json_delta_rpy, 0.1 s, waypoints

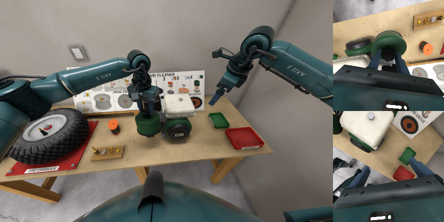R 490 -259 332, 32 6 -94, 73 -65 21, 110. L 486 48 263, 1 0 -100, 39 92 1, 39. Base. Head -5 42. Camera 113 -7 590, 74 -7 -67, -9 -100 0

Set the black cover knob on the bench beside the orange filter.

{"right": {"position": {"x": 0.1, "y": 0.4, "z": 0.2}}, "left": {"position": {"x": -0.2, "y": 0.1, "z": -0.5}, "rotation": {"roll": -0.3, "pitch": 0.1, "yaw": -0.4}}, "base": {"forward": 0.2, "left": -0.4, "turn_left": 0.0}, "head": {"pan": -0.3, "tilt": -0.6}}
